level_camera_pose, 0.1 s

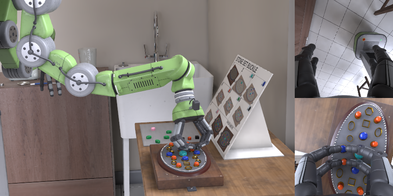R 122 491 1384, 14 91 -40, -95 0 -32, 7, tips 18 -12 131, 18 11 131, -18 12 130, -18 -12 130. L -459 455 2163, 0 100 0, 48 0 -88, 126, tips 18 74 147, 18 -74 147, -18 -74 147, -18 74 147. Base. Camera 541, -1 23 97, 100 4 0
R531623596514591460405500468007t500500500i500500500m500500500r500500500 L385614791500600500548500412126t500500500i500500500m500500500r500500500 B500500500

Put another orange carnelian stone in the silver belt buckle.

R530623596513591460405500468020t500493500i500508500m500502498r500496498
